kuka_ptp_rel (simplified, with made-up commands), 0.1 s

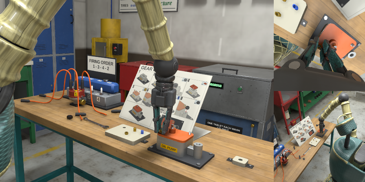R joints 152 17 -3 120 -25 -33 164, 622 -332 95, 0 1 -100, 45 -89 -1, 16. Torso joints 545. Camera -68 -946 447, 66 72 -23, 74 -67 3

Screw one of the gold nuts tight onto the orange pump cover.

PTP_REL {A1 0.60, A2 -0.18, A3 -0.11, A4 -0.05, A5 0.56, A6 -0.58, A7 -3.97}
